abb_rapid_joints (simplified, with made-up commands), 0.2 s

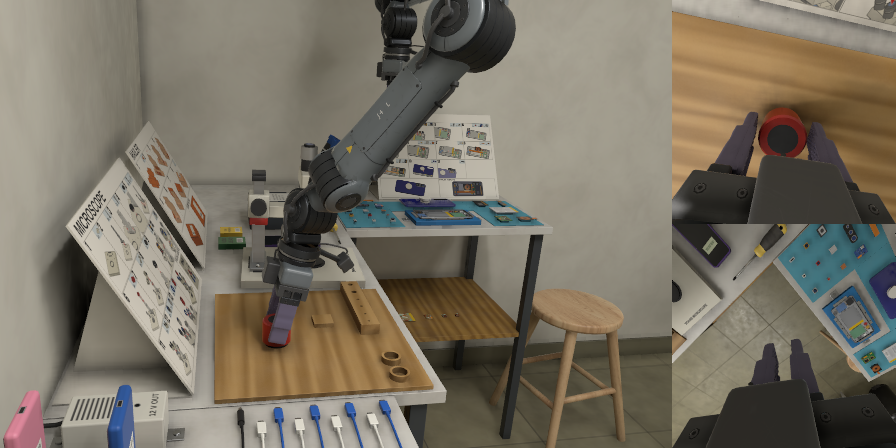R joints 27 61 -60 115 -74 -36 132, 300 -300 335, 0 0 -100, 0 -100 0, 17. L joints -4 21 -24 52 -7 -32 62, 310 363 39, 21 12 -97, 51 -86 0, 58. Torso joints 768. Base. Camera -65 1187 515, 30 -90 -31, -94 -33 5
T_ROB_R: MoveAbsJ [26.7,60.7,-60.1,115.3,-74.2,-36.3,131.6], v10, fine, tool0;
T_ROB_R: g_MoveTo 17.5;
T_ROB_L: MoveAbsJ [-4.0,21.2,-23.9,52.1,-6.6,-31.5,62.0], v10, fine, tool0;
T_ROB_L: g_MoveTo 58.0;
Set_torso [768.0];
Set_base [0.0,0.0,0.0];

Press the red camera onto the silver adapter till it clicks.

T_ROB_L: MoveAbsJ [-4.1,21.3,-23.8,52.1,-6.6,-31.4,62.0], v10, fine, tool0;
T_ROB_L: g_MoveTo 18.0;
Set_base [0.1,-0.1,0.0];
